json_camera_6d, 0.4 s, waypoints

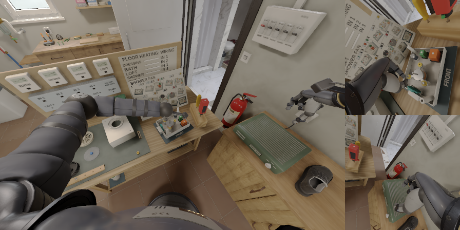R 454 -5 435, 0 64 77, 28 -74 61, 37, tips 15 11 124, 15 82 126, 6 44 74, -10 40 66, -22 39 60. L -38 21 750, -18 62 77, -15 76 -64, 0, tips 15 -36 124, 16 -56 125, 7 -44 70, -10 -40 63, -21 -40 56. Base. Head 8 50. Camera 717, 0 -64 -77
{"right": {"position": [0.454, -0.005, 0.435], "rotation": [-0.960, -0.214, 0.179, 0.279, -0.738, 0.614], "gripper": 0.037, "thumb": [0.015, 0.011, 0.124], "index": [0.015, 0.082, 0.126], "middle": [0.006, 0.044, 0.074], "ring": [-0.010, 0.040, 0.066], "little": [-0.022, 0.039, 0.060]}, "left": {"position": [-0.038, 0.021, 0.750], "rotation": [0.973, 0.227, 0.041, -0.149, 0.755, -0.638], "gripper": 0.000, "thumb": [0.015, -0.036, 0.124], "index": [0.016, -0.056, 0.125], "middle": [0.007, -0.044, 0.070], "ring": [-0.010, -0.040, 0.063], "little": [-0.021, -0.040, 0.056]}, "base": [0.000, 0.000, 0.000], "head": [0.138, 0.873]}

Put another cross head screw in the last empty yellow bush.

{"right": {"position": [0.455, -0.005, 0.435], "rotation": [-0.960, -0.215, 0.178, 0.279, -0.738, 0.615], "gripper": 0.036, "thumb": [0.015, 0.011, 0.124], "index": [0.015, 0.083, 0.126], "middle": [0.006, 0.044, 0.074], "ring": [-0.010, 0.040, 0.066], "little": [-0.022, 0.039, 0.059]}, "left": {"position": [0.014, -0.004, 0.778], "rotation": [0.942, 0.331, -0.048, -0.289, 0.735, -0.613], "gripper": 0.000, "thumb": [0.015, -0.038, 0.123], "index": [0.016, -0.054, 0.125], "middle": [0.007, -0.044, 0.070], "ring": [-0.010, -0.040, 0.063], "little": [-0.021, -0.040, 0.056]}, "base": [0.000, 0.000, 0.000], "head": [0.137, 0.873]}
